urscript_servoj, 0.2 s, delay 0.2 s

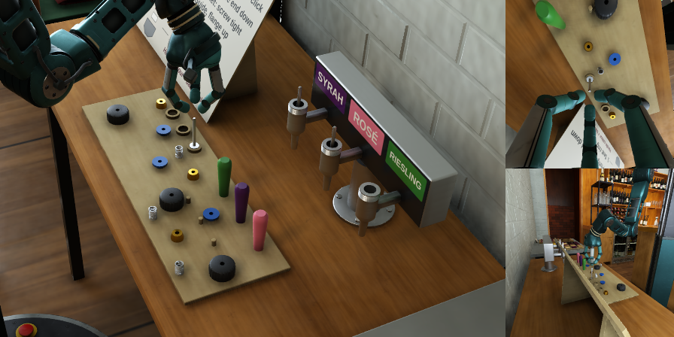R joints -68 12 100 -40 -101 -111, 284 317 116, 0 0 -100, -97 22 0, 18, tips 0 -17 152, 15 9 152, -15 9 152. Torso joints 777. Base. Camera 709 -799 1010, -20 72 -66, 95 30 4
servoj([-1.1843, 0.2013, 1.7432, -0.7024, -1.7545, -1.9315])
rq_move(224)
set_thumb([0.000, -0.017, 0.152])
set_index([0.015, 0.009, 0.152])
set_middle([-0.015, 0.009, 0.152])
set_torso([0.777])
set_base([0.000, 0.000, 0.0000])

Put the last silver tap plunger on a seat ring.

servoj([-1.1828, 0.1859, 1.6410, -0.6916, -1.6636, -1.8564])
set_middle([-0.014, 0.008, 0.152])
set_base([0.000, 0.000, 0.0005])
